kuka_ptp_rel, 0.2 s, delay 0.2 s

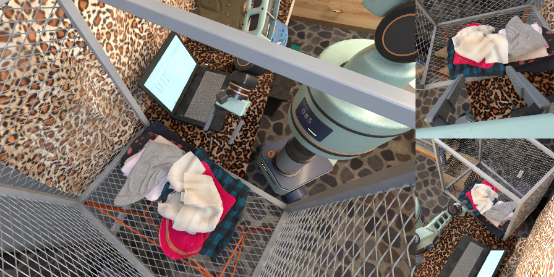R joints 82 70 60 137 26 -18 69, 479 -72 964, 62 38 -68, 53 -85 0, 80. Torso joints 253. Camera 604 173 1510, -14 -41 -90, -91 42 -4

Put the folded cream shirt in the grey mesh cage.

END
